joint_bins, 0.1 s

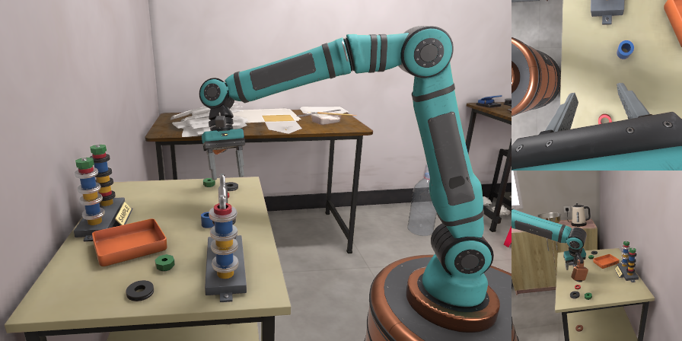R joints 7 14 93 23 84 60, 752 0 102, -13 41 -90, 95 31 0, 66. Camera 669 1002 489, 1 -94 -35, -100 0 -1

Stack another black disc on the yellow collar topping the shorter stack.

133 131 126 125 132 117 153
